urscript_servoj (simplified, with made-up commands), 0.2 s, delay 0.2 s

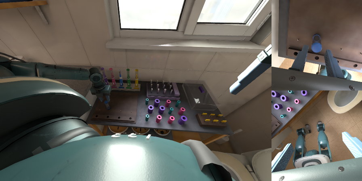R joints 133 39 -95 113 -51 98 -105, 328 -129 468, 0 0 -100, 0 -100 0, 110. L joints 47 91 -74 119 77 -66 58, 307 420 111, 0 0 -100, 47 -88 0, 37. Torso joints 445. Base. Head 32 47. Camera 97 42 605, 58 36 -73, 53 -85 0
right: servoj([2.3212, 0.6872, -1.6559, 1.9708, -0.8825, 1.7057, -1.8349])
right: rq_move(0)
left: servoj([0.8177, 1.5931, -1.2988, 2.0700, 1.3373, -1.1445, 1.0183])
left: rq_move(168)
set_torso([0.445])
set_base([0.000, 0.000, 0.0000])
set_head([0.5576, 0.8162])

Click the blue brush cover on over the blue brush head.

left: servoj([0.7528, 1.5247, -1.3455, 1.9957, 1.2627, -1.0538, 1.0372])
